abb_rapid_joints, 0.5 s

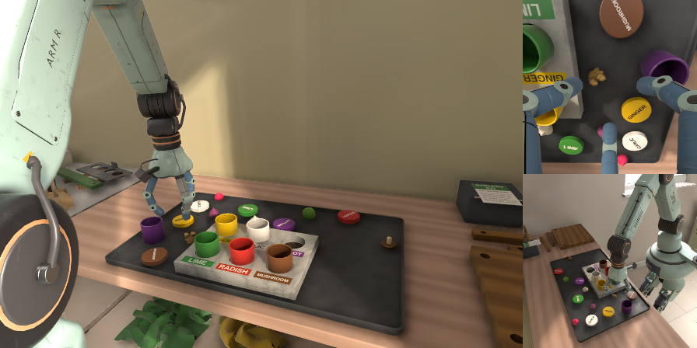R joints -20 24 108 -5 41 -36, 428 161 935, 1 -1 -100, 50 86 0, 66, tips 0 -41 146, 35 20 147, -36 20 147. Torso joints 278. Base. Camera -128 -295 1267, 86 37 -35, 38 -92 -5
MoveAbsJ [-20.4,23.9,108.2,-5.0,40.6,-35.8], vmax, fine, tool0;
g_MoveTo 65.7;
Set_thumb [0.0,-41.1,146.5];
Set_index [35.2,20.3,146.5];
Set_middle [-35.5,20.3,146.7];
Set_torso [277.7];
Set_base [0.0,0.0,0.0];

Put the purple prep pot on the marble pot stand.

MoveAbsJ [-28.9,27.8,105.0,-6.1,40.3,-26.5], vmax, fine, tool0;
g_MoveTo 66.5;
Set_thumb [0.0,-41.2,146.5];
Set_index [35.3,20.4,146.5];
Set_middle [-36.6,20.6,146.7];
Set_base [-0.2,-0.1,0.0];
